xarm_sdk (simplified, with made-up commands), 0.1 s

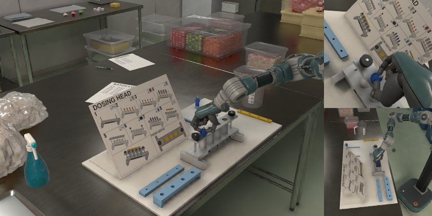R 481 -259 130, 2 -2 -100, 100 -8 2, 7, tips 18 31 107, 18 61 109, 7 45 63, -10 43 55, -22 42 51. Base. Camera 343 966 861, 22 -87 -45, -97 -24 -1
arm.set_servo_cartesian([480.6, -259.2, 129.9, 178.8, 0.9, 85.7])
arm.set_gripper_position(58)
arm.move_thumb(17.6, 31.2, 106.6)
arm.move_index(18.2, 60.7, 109.1)
arm.move_middle(6.5, 44.8, 62.9)
arm.move_ring(-9.9, 43.1, 55.5)
arm.move_little(-21.9, 42.0, 50.9)
base.move(0.0, 0.0, 0.0)

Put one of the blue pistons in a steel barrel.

arm.set_servo_cartesian([480.9, -259.7, 129.3, 178.8, 0.9, 85.7])
arm.set_gripper_position(87)
arm.move_thumb(17.6, 28.2, 106.6)
arm.move_index(18.3, 61.9, 108.9)
arm.move_ring(-10.0, 42.9, 55.6)
arm.move_little(-21.6, 42.0, 50.9)
